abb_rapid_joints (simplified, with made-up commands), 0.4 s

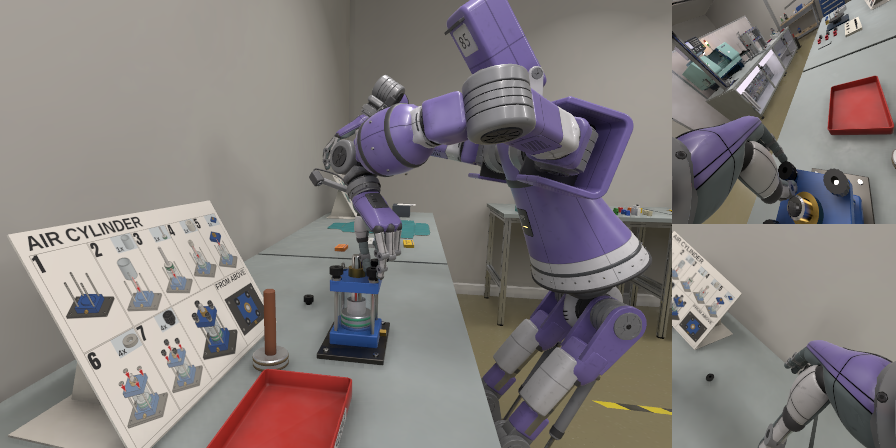R joints 125 37 -71 114 -109 100 -108, 496 -80 339, 0 0 -100, 100 0 0, 96, tips 15 -12 123, 21 106 124, 4 106 125, -13 107 122. L joints 132 49 -118 100 90 -110 166, 453 324 159, 0 0 -100, 49 -87 0, 16, tips 14 -26 124, 15 -69 126, 7 -44 74, -10 -40 66. Torso joints 435. Base. Camera 505 1025 350, 2 -99 -16, -100 -2 0
T_ROB_R: MoveAbsJ [125.1,36.9,-71.1,114.2,-109.3,100.0,-108.2], v10, fine, tool0;
T_ROB_R: g_MoveTo 96.0;
T_ROB_R: Set_thumb [14.9,-12.0,123.1];
T_ROB_R: Set_index [21.1,105.7,124.2];
T_ROB_R: Set_middle [3.9,106.3,125.3];
T_ROB_R: Set_ring [-12.6,106.7,121.6];
T_ROB_L: MoveAbsJ [132.3,49.0,-117.6,100.3,90.1,-109.6,166.4], v10, fine, tool0;
T_ROB_L: g_MoveTo 15.8;
T_ROB_L: Set_thumb [14.4,-25.8,124.2];
T_ROB_L: Set_index [15.4,-69.3,125.8];
T_ROB_L: Set_middle [6.6,-43.9,74.5];
T_ROB_L: Set_ring [-10.4,-40.0,65.8];
Set_torso [435.1];
Set_base [0.0,0.0,0.0];

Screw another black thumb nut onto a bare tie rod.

T_ROB_L: MoveAbsJ [132.3,49.0,-117.6,100.3,90.1,-109.6,166.2], v10, fine, tool0;
T_ROB_L: g_MoveTo 0.0;
T_ROB_L: Set_thumb [15.0,-31.9,124.3];
T_ROB_L: Set_index [15.3,-58.4,123.9];
T_ROB_L: Set_middle [6.6,-43.9,73.5];
T_ROB_L: Set_ring [-10.4,-40.0,65.9];
Set_base [0.0,0.1,0.0];
